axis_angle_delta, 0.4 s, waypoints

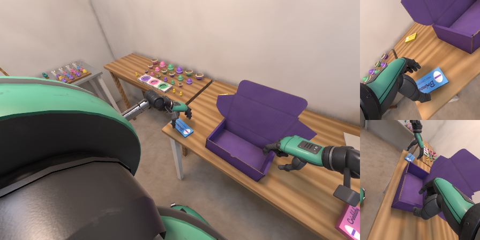R 443 -29 112, 4 16 -99, 21 96 17, 27, tips 15 17 124, 15 76 125, 7 43 74, -10 40 66, -21 39 59. L 413 366 53, 2 0 -100, -98 18 -1, 82, tips 15 2 124, 21 -95 125, 4 -95 125, -12 -96 121, -27 -100 105. Base. Head 42 44. Camera 99 55 551, 47 48 -74, 67 -74 -6

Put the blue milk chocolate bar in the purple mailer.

right position: 0.0 0.0 0.0; gripper: 2.7; thumb: 0.0 0.0 0.0; index: 0.0 -0.1 0.0; middle: 0.0 0.0 -0.1; ring: 0.0 0.0 0.0; little: 0.0 0.0 0.0
left position: -0.1 0.2 -4.6; gripper: 8.2; thumb: 0.0 0.0 0.0; index: 0.0 0.0 0.0; middle: 0.0 0.0 0.0; ring: 0.0 0.1 0.1; little: 0.0 0.4 0.1
base: 0.0 0.0 0.0
head: -0.1 0.0
